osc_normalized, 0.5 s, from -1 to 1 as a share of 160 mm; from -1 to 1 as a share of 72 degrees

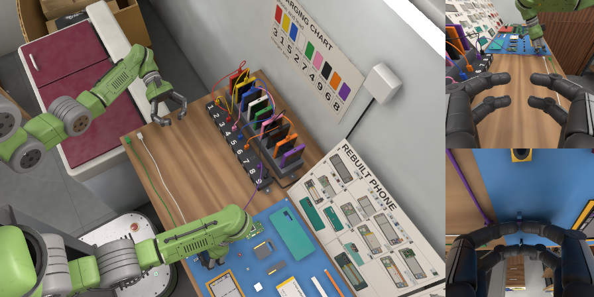R 377 -254 12, -42 1 -91, -3 -100 0, 1, tips 18 -8 131, 18 9 131, -18 6 130, -18 -6 130. L 496 147 141, 2 -96 -28, -100 -2 0, 24, tips 18 20 131, 18 -20 131, -18 -20 130, -18 19 130. Base. Camera 366 -433 1172, 19 37 -91, 87 -49 -2

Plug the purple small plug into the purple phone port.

[0.002, 0.001, 0.054, 0.000, 0.000, 0.000, 1.00, 0.000, 0.000, 0.000, 0.000, 0.000, 0.000, 0.000, 0.006, 0.000, 0.000, -0.006, 0.006, 0.000, 0.000, 0.000, 0.000, 0.000, 0.000, 0.62, 0.000, 0.000, 0.000, 0.000, 0.000, 0.000, 0.000, 0.000, 0.000, 0.000, 0.000, 0.000, 0.000, 0.000, 0.000]
